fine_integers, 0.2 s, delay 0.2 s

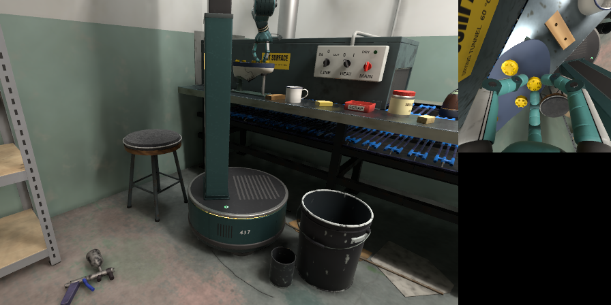R 164 339 886, 0 -1 -100, -67 -74 1, 27, tips 0 -22 152, 18 11 152, -19 11 152. Base. Camera -197 -1219 910, 11 93 -35, 99 -11 3
16385,33899,88576,29188,-11309,24,2702,0,-2213,15201,1839,1062,15213,-1911,1104,15218,0,0,0

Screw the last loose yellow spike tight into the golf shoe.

16485,33984,88454,30356,-7928,14,846,0,-1545,14943,965,619,14866,-1086,631,14850,34,-1,-2
